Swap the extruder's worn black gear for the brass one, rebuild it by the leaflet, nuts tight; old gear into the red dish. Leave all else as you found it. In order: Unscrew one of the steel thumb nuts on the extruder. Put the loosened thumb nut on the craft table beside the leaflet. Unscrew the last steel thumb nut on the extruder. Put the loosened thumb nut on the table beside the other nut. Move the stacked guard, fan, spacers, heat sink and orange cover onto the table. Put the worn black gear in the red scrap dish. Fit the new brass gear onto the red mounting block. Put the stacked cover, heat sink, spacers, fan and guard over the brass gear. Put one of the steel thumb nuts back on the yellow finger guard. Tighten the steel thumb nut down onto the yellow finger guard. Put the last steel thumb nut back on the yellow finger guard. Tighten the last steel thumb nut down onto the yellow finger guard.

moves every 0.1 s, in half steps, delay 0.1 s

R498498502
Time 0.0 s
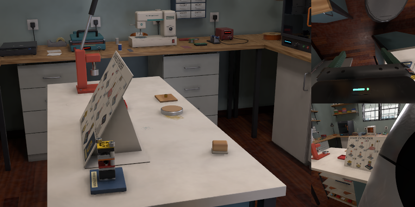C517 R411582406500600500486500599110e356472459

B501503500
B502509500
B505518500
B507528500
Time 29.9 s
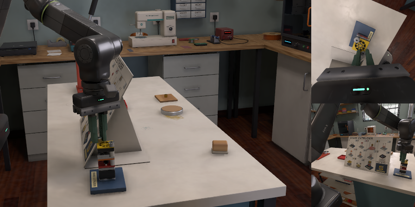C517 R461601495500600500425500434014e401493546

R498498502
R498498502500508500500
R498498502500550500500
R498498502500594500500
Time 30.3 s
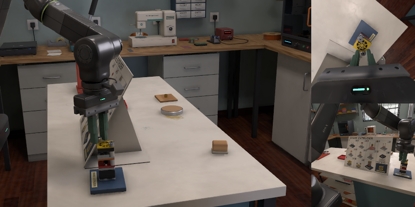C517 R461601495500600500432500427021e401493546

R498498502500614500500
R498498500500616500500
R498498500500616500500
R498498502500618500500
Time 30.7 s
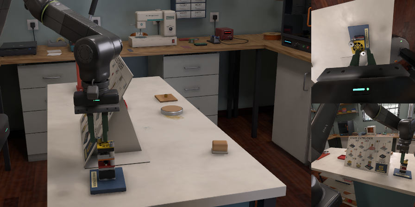C517 R461601495500600500400500497021e401493546

R498498502500618500500
R498498502500616500500
R498498502500616500500
R498498502500618500500
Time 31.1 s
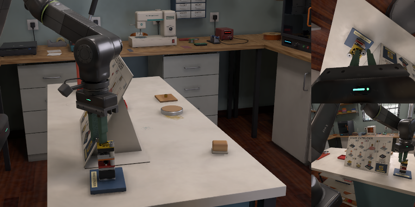C517 R461601495500600500435500576021e401493546

R498498502500618500500
R498498502500616500500
R498498502500616500500
R498498502500618500500
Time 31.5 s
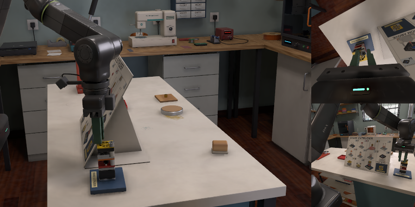C517 R461601495500600500518500598021e401493546

R498498502500618500500
R498498502500616500500
R498498502500616500500
R498498502500616498500
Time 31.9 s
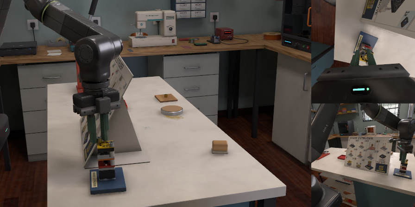C517 R461601495499600500588500547021e401493546

R498498502500618498500
R498496500500618500500
R498498500500616500500
R498498502500616500500
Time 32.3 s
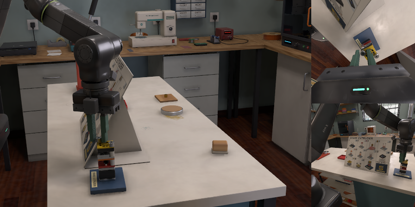C517 R461601495500600500592500461021e401493546

R498498502500618500500
R498498502500618500500
R498498502500616500500
R498498502498608500489
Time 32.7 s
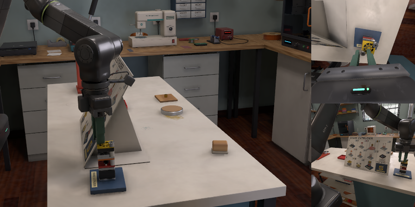C517 R461601495500600500527501404021e401493546

R498498502498570500500
R498498502500528498500
R498498502500508498500
hold
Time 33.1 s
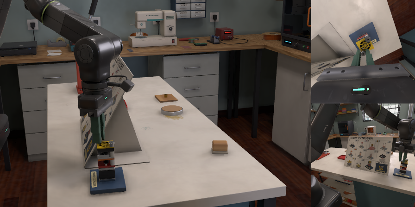C517 R461601495500600500474500403015e401493546

hold
R498498502500450500495
R498498502500400500504
R498498502500384500500
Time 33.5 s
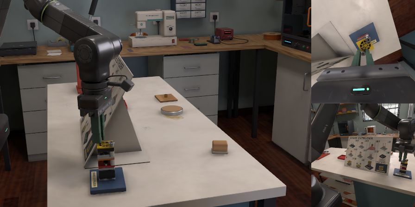C517 R461601495500600500488500401015e401493546

R498498502500384500500
R498498502500384500500
R498498502500382500500
R498498500500382500500
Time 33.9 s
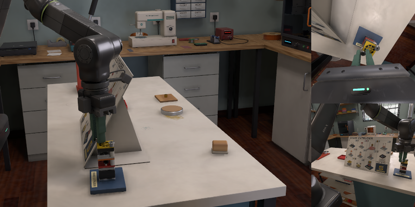C517 R461601495500600500569500428015e401493546

R498498500500384500500
R498498500500384500500
R500498500500382500500
R500498500498382500500
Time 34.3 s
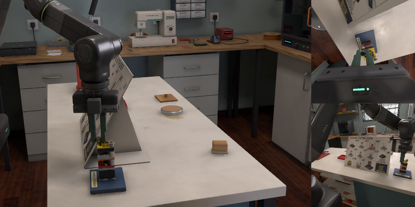C517 R461601495500600501600500508015e401493546

R500498500498384498500
R500498502500384500500
R498498502500382500500
R498498502500382500500
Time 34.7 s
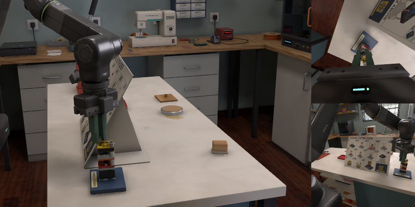C517 R461601495500600500556500583014e401493546

R498498502500384500500
R498498502500384500500
R498498502500382500500
R498498502500382500500
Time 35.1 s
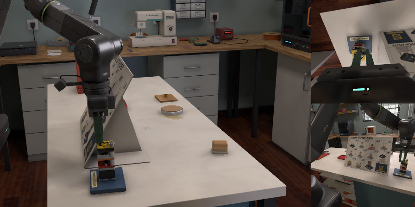C517 R461601495500600500471500596014e401493546

R498498500500382500500
R498498500500384500500
R498498500500384498500
R498498500500382498500
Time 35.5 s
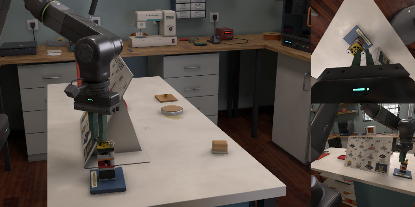C517 R461601495499600500407499537014e401493546

R500498500498382500500
R500498500498384500500
R500498500500392498510
R500498500500430498507
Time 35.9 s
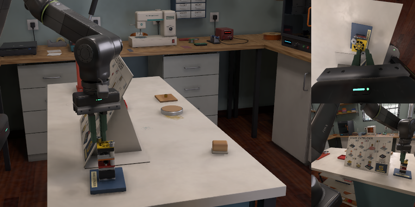C517 R461601495499600500413499451014e401493546

R500498500500470500500
hold
R498498502500508498500
R498498502498550498500
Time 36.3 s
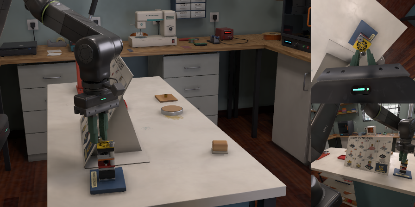C517 R461601495499600500434500425021e401493546

R498496502498594500500
R498498502500614500500
R498498502500616500500
R498498502500616500500
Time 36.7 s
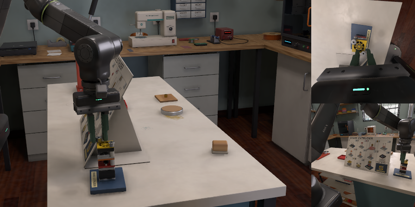C517 R461601495500600500403500475021e401493546

R498498502500616500500
R498498502500616500500
R498498502500616500500
R498498502500616500500
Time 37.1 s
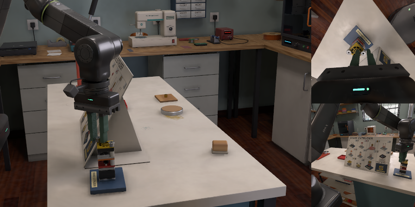C517 R461601495500600500419500559021e401493546

R498498502500616500500
R498498500500616500500
R498498500500616500500
R498498502500616500500
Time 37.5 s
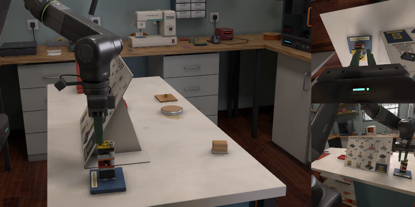C517 R461601495500600500494500600021e401493546

R498498502500616500500
R498498502500618500500
R498498502500618500500
R498498502500616500500
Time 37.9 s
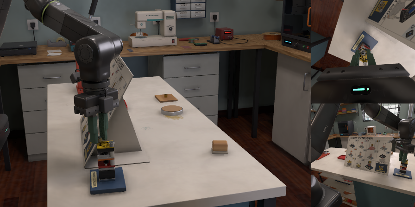C517 R461601495500600500574500567021e401493546

R498498502498616500500
R498498502498616500500
R498498502500616498500
R498498502500616498500
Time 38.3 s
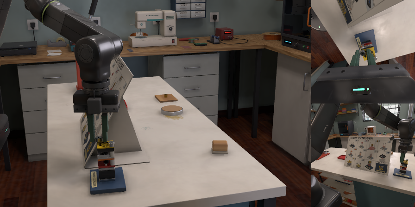C517 R461601495499600500599501485021e401493546

R498498502500616500500
R498498502500616500500
R498498502500608500489
R498498502500570500500
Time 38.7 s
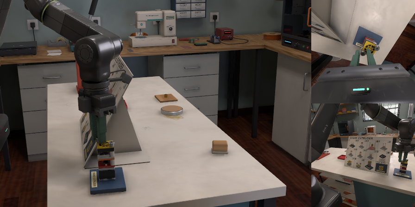C517 R461601495500600500551500414021e401493546

R498498502500528500500
hold
hold
R498498502498500498500
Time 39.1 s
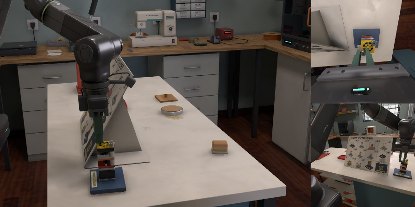C517 R461601495500600501521501402015e401493546

R498498502498500498495
R498498502500500500500
hold
hold
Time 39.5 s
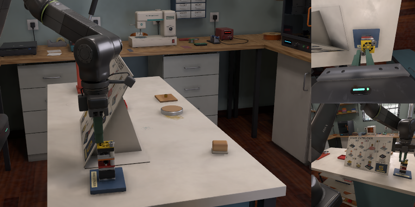C517 R461601495500600500521500402014e401493546

hold
R498498502500450500500
R498498502500402500500
R498498502500386500500
R498498500500384500500
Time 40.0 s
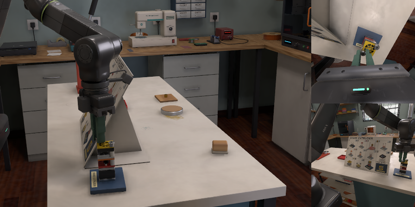C517 R461601495500600500563500422014e401493546

R498496500500382500500
R498496500500382500500
R500496500500384500500
R500496500500384500500
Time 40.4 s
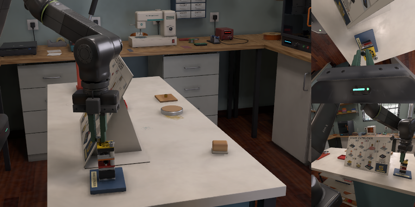C517 R461601495500600501600500501014e401493546

R500496500498382500500
R500496500498382498500
R500496500500384498500
R500496500500384500500
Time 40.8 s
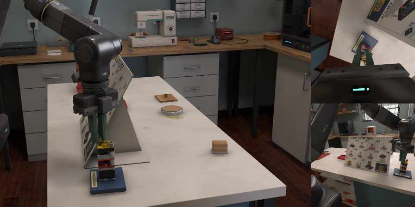C517 R461601495500600500562500578014e401493546

R500496502498382500500
R500496502498382498500
R500496502500384498500
R500498502500384500500
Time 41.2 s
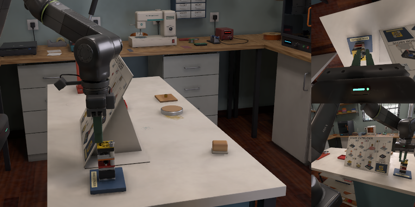C517 R461600495500600500478500598014e401493546

R500498502500382500500
R498498502500382500500
R498498502500384498500
R498498502500384498500
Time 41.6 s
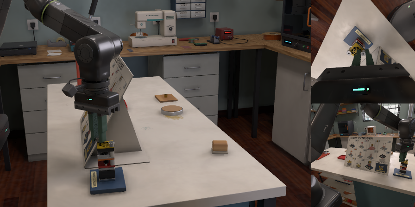C517 R461600495499600500410499544014e401493546

R498498502500384500500
R500498502498384500500
R500498502500382500500
R498496502500390500500
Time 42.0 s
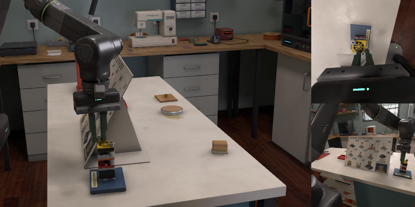C517 R461600495500600500409499458014e401493546

R498496502500432498500
R498494502
hold
R498498502500500500500
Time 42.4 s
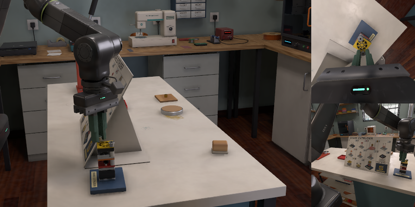C517 R461600495500600500434500425014e401493546

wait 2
R498478502500502500490
R494460506500508500500
R477466529500536500500
R459484554500566500500
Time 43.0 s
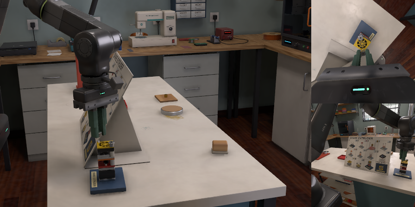C517 R461596495500600500432500427014e399491547

R449492568500584500500
R445496569500592500500
R445498571500594500500
R445498571502594500500
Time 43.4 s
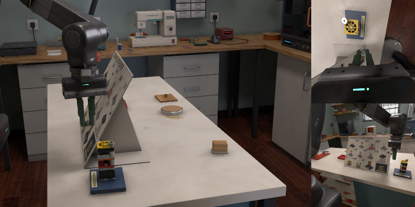C517 R451594508500600500403500478014e390482555

R443498571502592500500
R443500571500592502500
R447502570500594502500
R449510566502594500500
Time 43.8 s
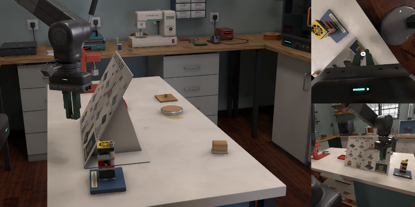C517 R439594524500600499411500547014e380475564

R455534556502592500500
R466562544500590500500
R481584525500578500500
R494596510500564500500
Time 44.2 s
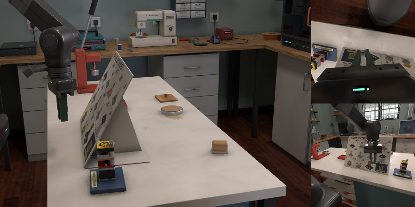C517 R429602536500600500463500593014e378474569

R500594502500554500500
R498584502500546498500
R498562502500530498500
R498540500500514500500
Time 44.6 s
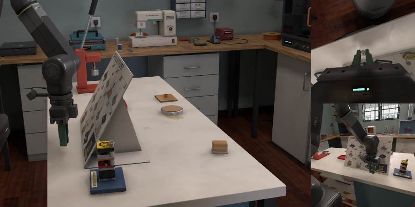C517 R429622537500600500505500600014e394482564

R498522500
R498512502
R498506502
hold
